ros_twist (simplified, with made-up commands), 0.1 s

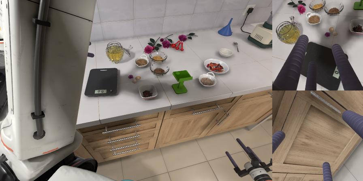R 646 -306 633, 80 53 -29, 50 -85 -18, 116. L 444 483 1095, 79 -29 -55, -36 -93 -2, 51. Camera 122 40 1410, 57 35 -74, 53 -85 0

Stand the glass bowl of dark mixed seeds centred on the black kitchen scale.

right_twist: {linear: {x: -0.005, y: -0.002, z: 0.003}, angular: {x: 0.00, y: 0.00, z: 0.00}}
right_gripper: {position: 0.116}
left_twist: {linear: {x: 0.162, y: -0.167, z: -0.067}, angular: {x: -0.16, y: 0.21, z: -0.01}}
left_gripper: {position: 0.032}
